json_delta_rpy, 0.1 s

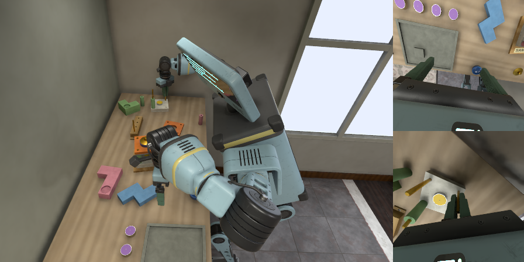R 494 -548 891, 1 0 -100, -64 -77 -1, 7. L 364 296 1058, 0 0 -100, 0 -100 0, 110. Base. Camera 275 786 1717, 0 -77 -64, -100 -5 7

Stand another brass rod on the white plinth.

{"right": {"grip": 0.19}}
